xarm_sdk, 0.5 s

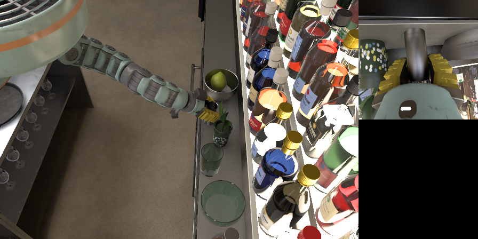R 586 -316 1324, 71 -42 -56, 50 87 -1, 37. Camera 66 -739 2117, 40 46 -79, 76 -65 1
arm.set_servo_cartesian([586.4, -315.7, 1323.9, -179.2, 55.7, 150.8])
arm.set_gripper_position(362)

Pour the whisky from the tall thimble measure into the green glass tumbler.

arm.set_servo_cartesian([563.4, -307.8, 1344.1, -178.4, 55.0, 153.7])
arm.set_gripper_position(268)
